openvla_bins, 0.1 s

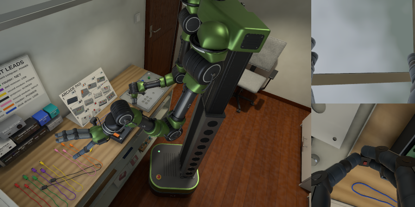R -178 -10 1548, -7 68 73, 6 73 -68, 5, tips 0 -12 145, 12 6 144, -12 15 147. L -320 163 676, -89 37 -27, 5 65 76, 126, tips 0 75 145, 12 -74 147, -12 -74 147. Base. Camera 1184, 7 -69 -72

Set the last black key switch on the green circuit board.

125 141 114 127 131 131 0 128 128 128 128 128 128 128 128 128 128 128 128 128 128 128 255 128 128 128 128 128 128 128 128 128 128 128 128
